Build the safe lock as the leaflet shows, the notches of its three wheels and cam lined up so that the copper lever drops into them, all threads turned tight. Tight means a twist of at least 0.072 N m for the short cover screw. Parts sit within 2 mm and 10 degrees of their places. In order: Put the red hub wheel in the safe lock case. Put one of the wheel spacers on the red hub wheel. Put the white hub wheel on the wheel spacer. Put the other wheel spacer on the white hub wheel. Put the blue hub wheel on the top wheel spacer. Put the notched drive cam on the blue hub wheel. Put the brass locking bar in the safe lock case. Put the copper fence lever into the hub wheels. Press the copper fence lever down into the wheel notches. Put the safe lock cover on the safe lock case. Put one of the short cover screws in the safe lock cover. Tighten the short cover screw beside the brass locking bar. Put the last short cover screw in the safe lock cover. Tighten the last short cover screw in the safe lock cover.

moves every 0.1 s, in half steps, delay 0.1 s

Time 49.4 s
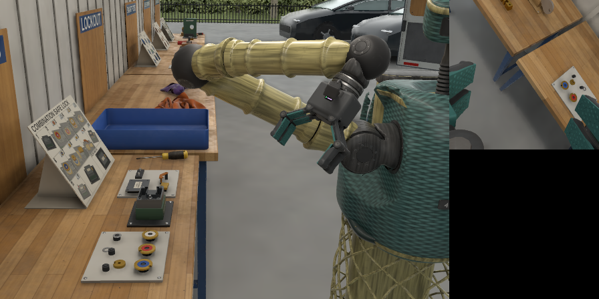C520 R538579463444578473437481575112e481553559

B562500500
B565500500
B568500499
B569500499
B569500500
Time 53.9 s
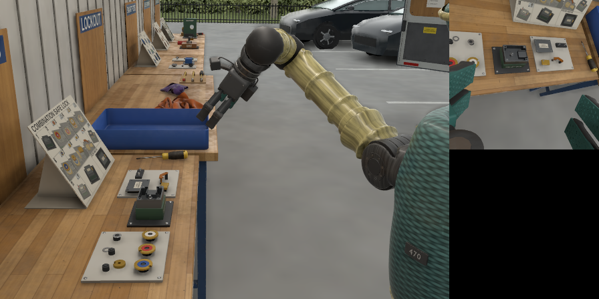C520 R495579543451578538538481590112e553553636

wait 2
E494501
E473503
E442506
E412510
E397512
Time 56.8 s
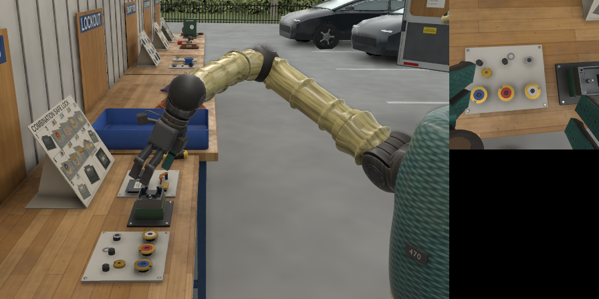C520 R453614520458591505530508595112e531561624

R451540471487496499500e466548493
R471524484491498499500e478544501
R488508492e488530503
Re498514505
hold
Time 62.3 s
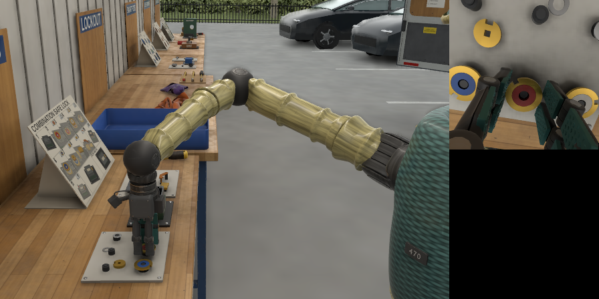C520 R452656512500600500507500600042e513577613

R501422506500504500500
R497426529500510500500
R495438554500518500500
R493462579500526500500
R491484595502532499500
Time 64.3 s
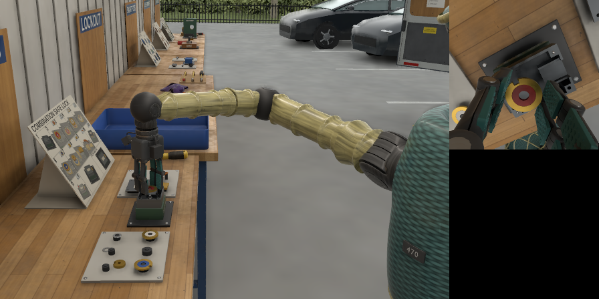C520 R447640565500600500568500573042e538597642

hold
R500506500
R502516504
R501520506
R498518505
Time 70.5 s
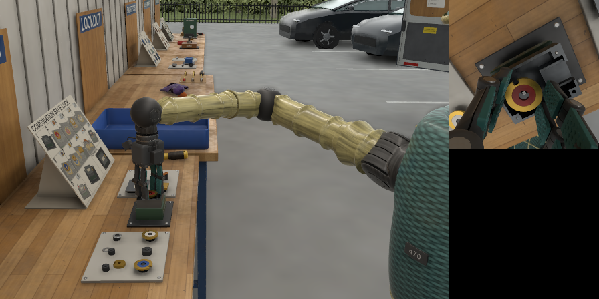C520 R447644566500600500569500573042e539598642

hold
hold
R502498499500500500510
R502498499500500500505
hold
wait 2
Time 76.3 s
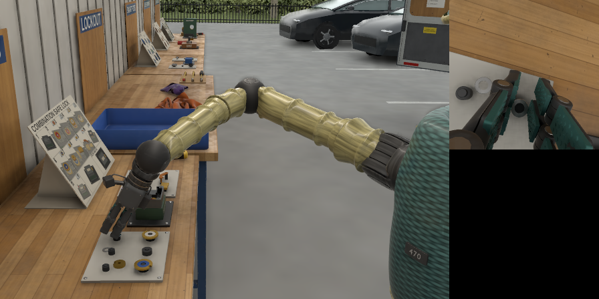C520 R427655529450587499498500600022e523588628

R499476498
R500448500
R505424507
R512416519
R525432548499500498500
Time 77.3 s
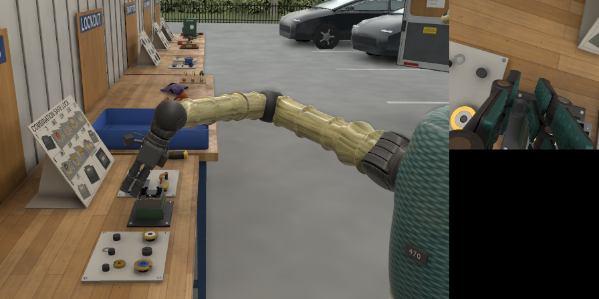C520 R437635550451587497497502600022e541600644

R532522565500500496500
R518534538
R508526514
R505512502
hold
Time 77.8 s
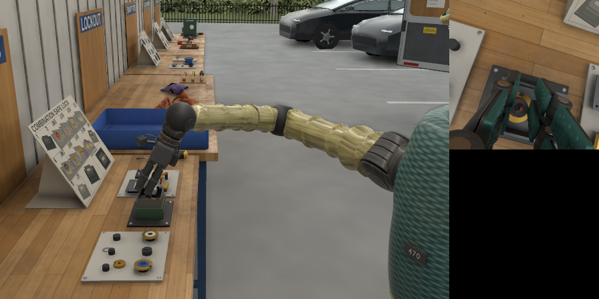C520 R444641566454589497497502600022e554614651

hold
hold
R500498496
hold
R499504498
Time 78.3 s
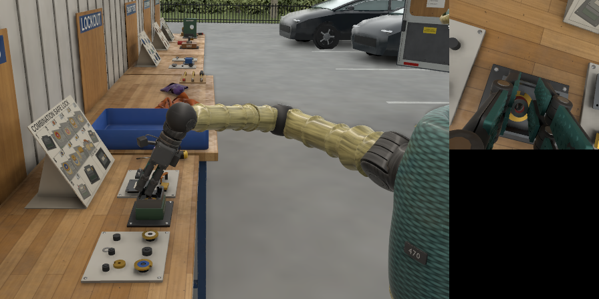C520 R445641565454589497497502600022e553614651

R500512500
R498514501
R500512500
R501506497
R503502497
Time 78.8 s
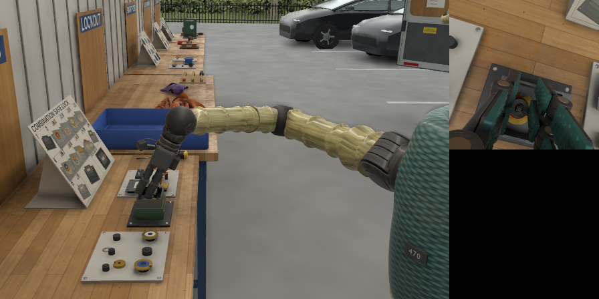C520 R444644566454589497497502600022e554615651

hold
hold
hold
hold
R500500500
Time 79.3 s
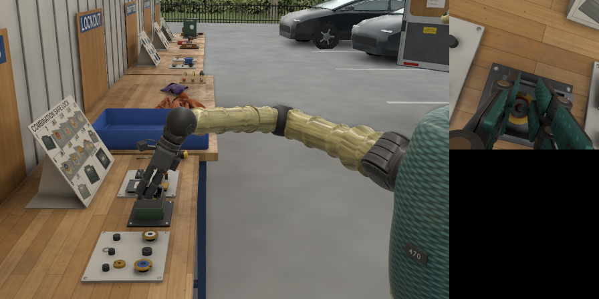C520 R445644565454589497497502600022e554615651

hold
hold
hold
R502498499
hold
hold
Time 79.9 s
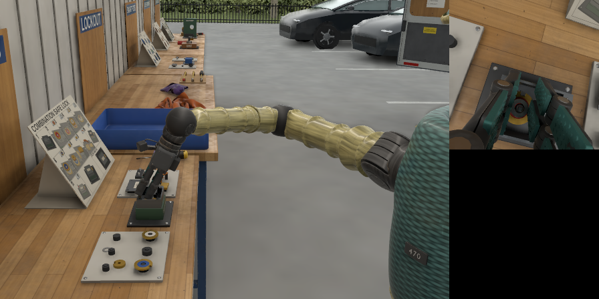C520 R444644566454589497497502600022e554615651

R500498500
hold
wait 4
R501498497
hold
hold
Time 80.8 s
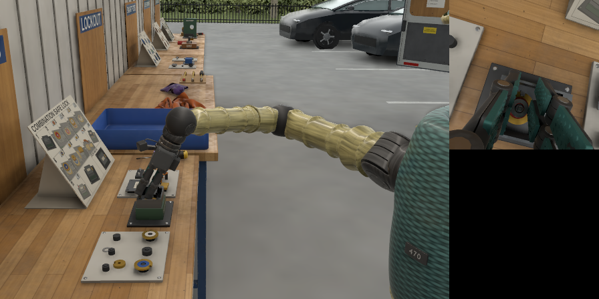C520 R444644566454589497497502600022e554615651

hold
R502498499
hold
hold
R501498497
hold
hold
hold
R502500499
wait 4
R502498499500500500510
R502498499500500500505
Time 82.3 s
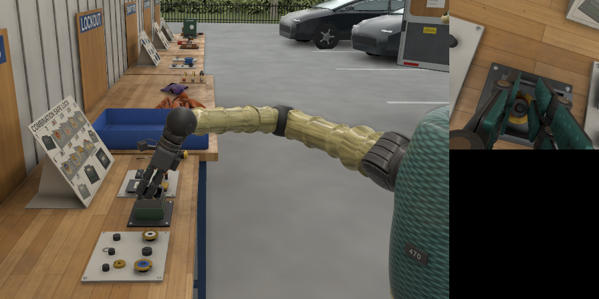C520 R445644565454589497497502600022e554615651

hold
hold
hold
hold
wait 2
R501474493503496501503
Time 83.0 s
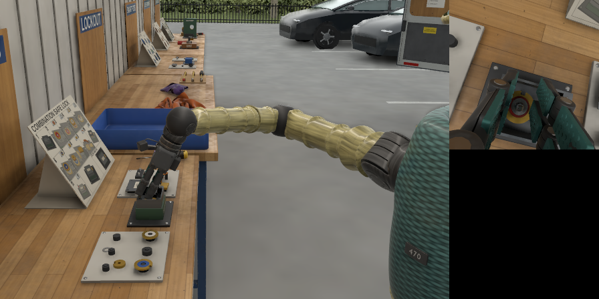C520 R445644566454589497497502600027e554615652

R504452483507488501519
R509452455522466501500
R514466431538448501514
R516478415540438498500
R517488412537436490504
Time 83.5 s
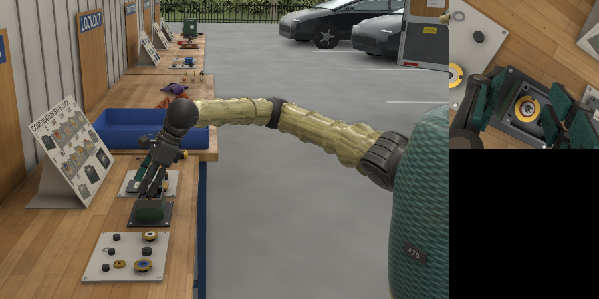C520 R446635555453589501468482593057e548607648

R517498419529440481500
R516506426521446473500
R513516434514450468500
R511526445509456466500
R508546462505464465500
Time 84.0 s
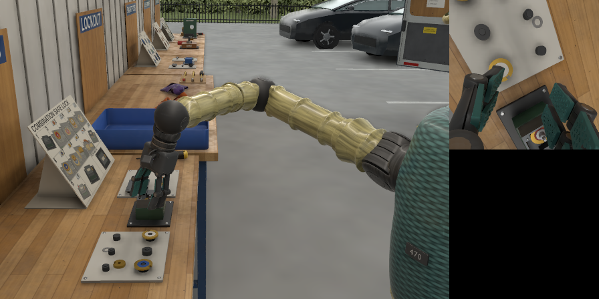C520 R451636534473596501421477557060e532588636

R508560473502470464500
R506558484500478470500
R503548497500488480500
R503530501500496489500
R502512499
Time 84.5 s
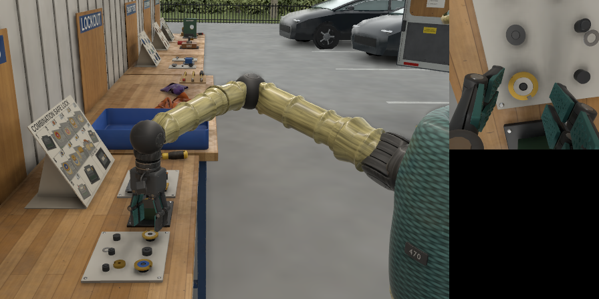C520 R452651529499600500408499539060e523584627

hold
R502498499500500500500
hold
hold
R501512502500500500494
R499524503500500500492
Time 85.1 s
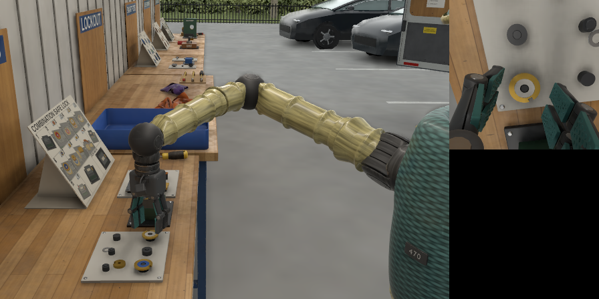C520 R452651529500600500408500539060e523584626

R499524503
R501518502
R502512499
R502508499
R501504497
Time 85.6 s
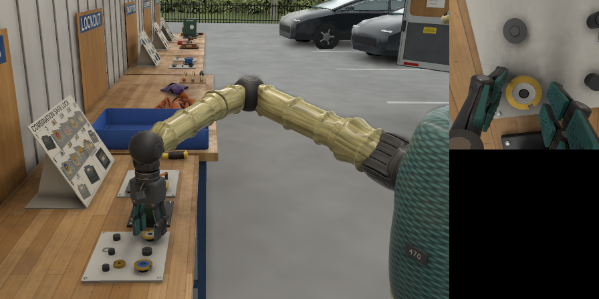C520 R452657530500600500408500539052e522586627

R501502497
hold
R502498499500500500486
hold
R500500500
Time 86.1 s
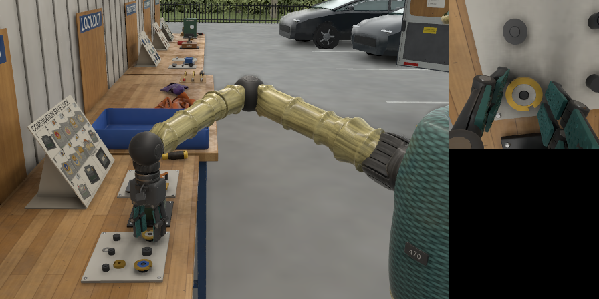C520 R452658530500600500408500539042e522586627

hold
hold
R501500497500500500493
R501500497500500500504
hold
R500500500
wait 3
R502476499
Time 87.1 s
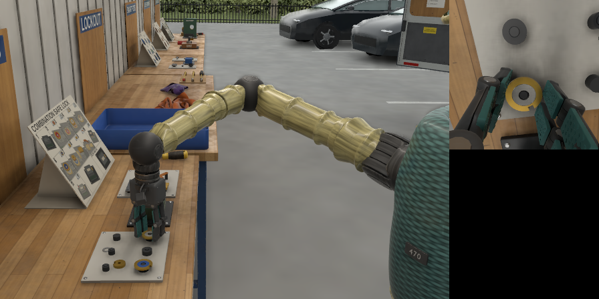C520 R452658530500600500408500539042e522586626

R502450499
R500428500500498500500
R499420507502492499500
R496426530502472499500
R493440555500452500500
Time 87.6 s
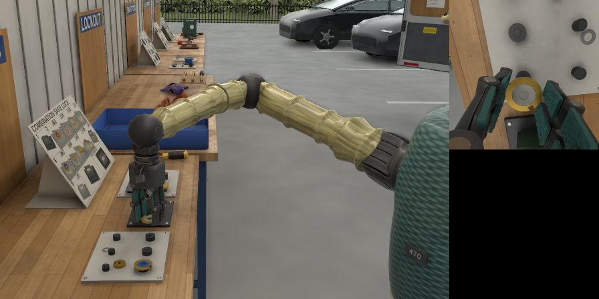C520 R452644531500600500407500536042e524583627

R492466571500438500500
R490488578502430499500
R490496578502428499500
R492498577502428499500
R492504577502430499500
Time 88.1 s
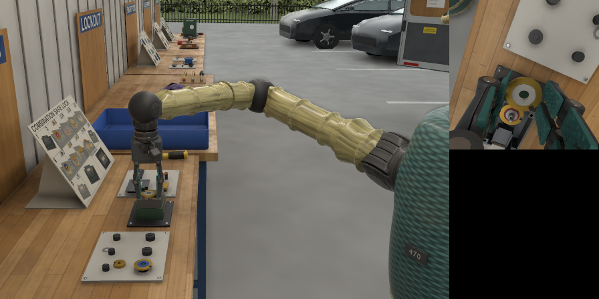C520 R449635550500600499402500479042e532590636

R492510573502432499500
R494522551501444502500
R496530526501462502500
R499524509502480499500
R502508499502492499500
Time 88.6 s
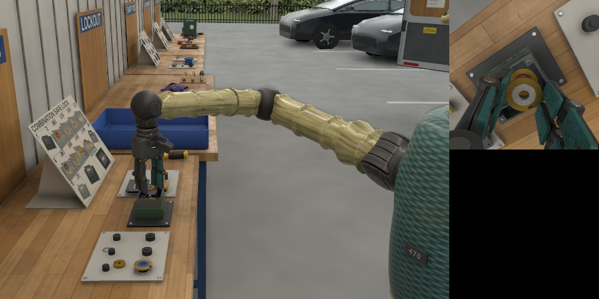C520 R447640566500600499428499431042e539598642

hold
hold
hold
R502498495
hold
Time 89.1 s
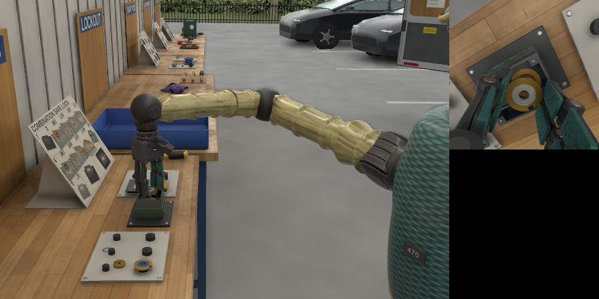C520 R447641566500600500430500428042e539598642

R501500497
R499502498
hold
hold
hold
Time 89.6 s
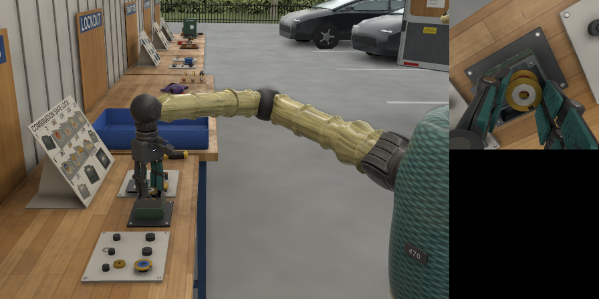C520 R447641565500600500430500428042e539598642

R502508504
R501514502500498500500
R501512497
R503506497
R503502497
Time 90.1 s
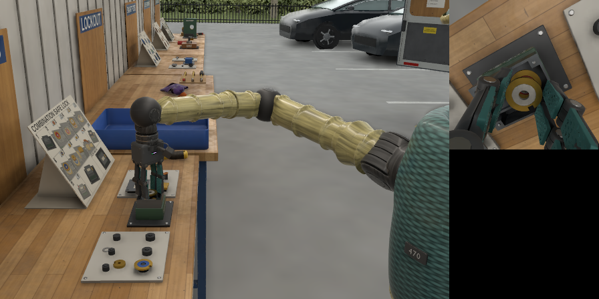C520 R447644566500600500431500428042e539598642

hold
R501500497
hold
hold
R501500497
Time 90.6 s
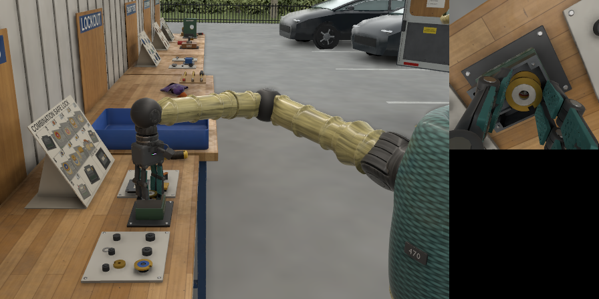C520 R447644566500600500431500428042e539599642

R501500497
R501498497
hold
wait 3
R502498499
R502496499
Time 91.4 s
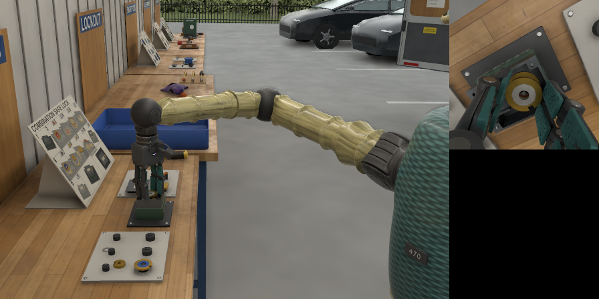C520 R447644565500600500431500428042e539598642

hold
hold
hold
R502500499500500500510
R502500499500500500505
hold
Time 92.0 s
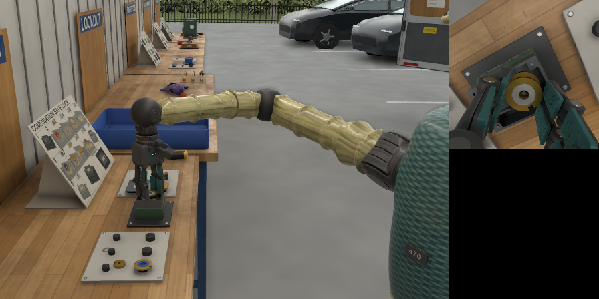C520 R447644566500600500431500428045e539599642

hold
hold
hold
R499476494500506504500
R497456488501518506497
R492458477498536512500
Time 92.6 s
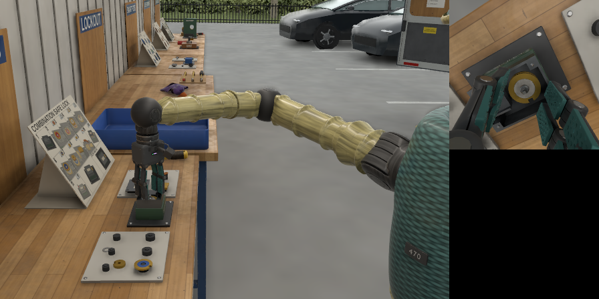C520 R447642565499600500430499429047e539598642

R488472466497552519500
R486482462496560521500
R486488462492562521496
R486494462490562522500
R485496465488562523500
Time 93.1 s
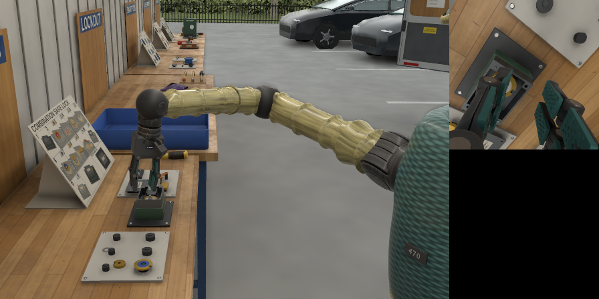C520 R444635557484599500406485469040e538595641

R485496465485560522500
R485496465483560521496
R486496462480560519500
R485496461477562518500
R484498459477562518500
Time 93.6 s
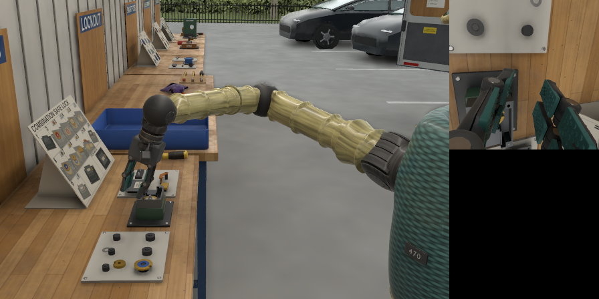C520 R439634548466594502410467529036e535593639

R484498459477564517497
R484498459475564513500
R483498455473564514500
R482500453474564511500
R483500455474564509500
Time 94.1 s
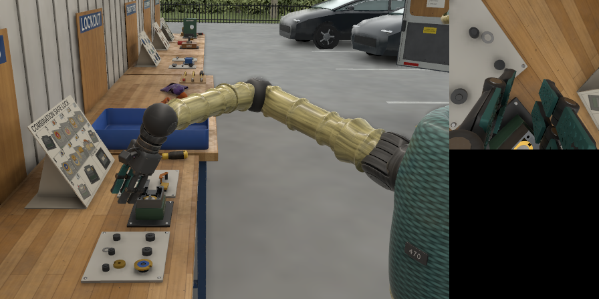C520 R435634536455589505449469581033e528587633

R482500453475566507500
R483504455476566506500
R483506455478564505500
R483508455479564507500
R484516459482564508500
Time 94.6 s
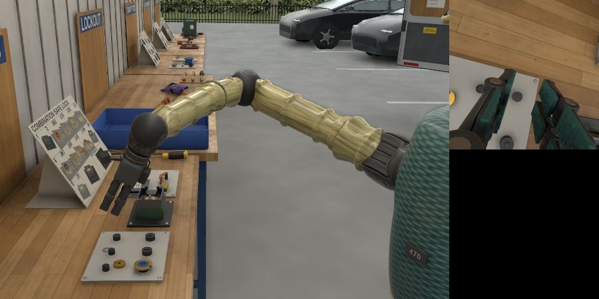C520 R429635524455588513508489599033e517579619

R487528464485562506500
R491544474492558508500
R495556483499552507500
R498558490504538505500
R501546497505526502500
